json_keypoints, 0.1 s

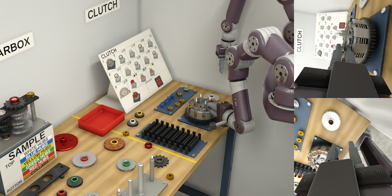R 352 -309 178, 0 0 -100, -88 -47 0, 30. L 366 -97 92, 74 -66 -15, -11 10 -99, 13. Base. Camera 90 1446 1019, 30 -81 -50, -94 -35 0
{"right": {"points": [352.1, -308.0, 297.6, 373.8, -296.8, 177.5, 329.6, -320.3, 177.7]}, "left": {"points": [277.1, -17.7, 109.8, 363.8, -95.2, 75.8, 367.5, -98.3, 108.2]}, "base": [0.0, 0.0, 0.000]}

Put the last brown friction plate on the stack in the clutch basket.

{"right": {"points": [352.0, -307.7, 297.7, 373.7, -296.7, 177.5, 329.6, -320.3, 177.8]}, "left": {"points": [267.1, -8.6, 110.4, 353.8, -86.1, 76.4, 357.5, -89.2, 108.7]}, "base": [-0.1, -0.1, 0.000]}
